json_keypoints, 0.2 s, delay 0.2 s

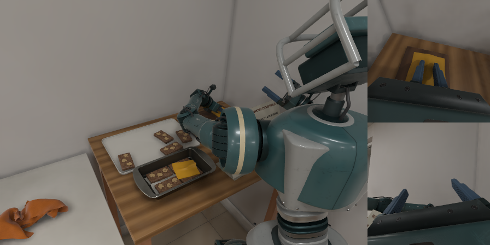R 415 4 322, 45 77 46, 75 -60 28, 110. L 705 138 29, 42 -69 -58, -86 -52 0, 23. Base. Camera -475 356 678, 85 0 -53, 1 -100 2
{"right": {"points": [361.5, -88.5, 266.9, 366.4, 42.9, 303.6, 464.0, -35.1, 339.6]}, "left": {"points": [654.4, 221.6, 98.9, 686.7, 127.4, 28.6, 723.1, 149.3, 28.8]}, "base": [0.0, 0.0, 0.000]}

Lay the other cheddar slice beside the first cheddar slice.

{"right": {"points": [363.3, -88.3, 266.6, 368.3, 43.0, 303.2, 465.9, -35.0, 339.1]}, "left": {"points": [655.6, 220.9, 89.3, 690.3, 130.0, 17.0, 719.5, 147.6, 16.9]}, "base": [-0.1, 0.0, 0.000]}
